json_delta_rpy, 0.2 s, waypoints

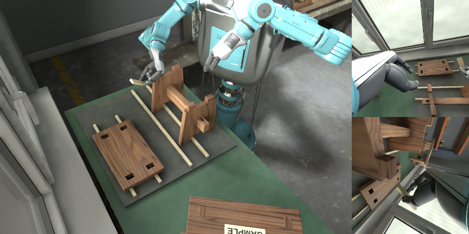R 553 -165 250, 76 -31 -58, 31 95 -10, 6, tips 16 30 125, 16 57 126, 7 44 66. L 531 118 441, -4 -42 -91, -100 -3 6, 16, tips 16 -25 124, 15 -68 125, 6 -43 74. Base. Camera 1205 466 986, -56 -40 -73, -59 81 0

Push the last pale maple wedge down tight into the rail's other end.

{"right": {"position": {"x": -9.1, "y": 48.3, "z": 24.7}, "rotation": {"roll": -3.7, "pitch": -7.9, "yaw": 2.8}, "grip": 0.00, "thumb": {"thumb_x": 0.3, "thumb_y": 7.0, "thumb_z": -1.7}, "index": {"index_x": 0.7, "index_y": -7.6, "index_z": -2.7}, "middle": {"middle_x": 0.0, "middle_y": 0.0, "middle_z": 0.3}}, "left": {"position": {"x": 1.2, "y": -5.0, "z": 0.8}, "rotation": {"roll": 0.2, "pitch": -0.1, "yaw": -0.4}, "grip": 0.17, "thumb": {"thumb_x": 0.0, "thumb_y": 0.5, "thumb_z": 0.5}, "index": {"index_x": -0.1, "index_y": 0.2, "index_z": 0.0}, "middle": {"middle_x": -0.1, "middle_y": 0.0, "middle_z": -0.1}}}
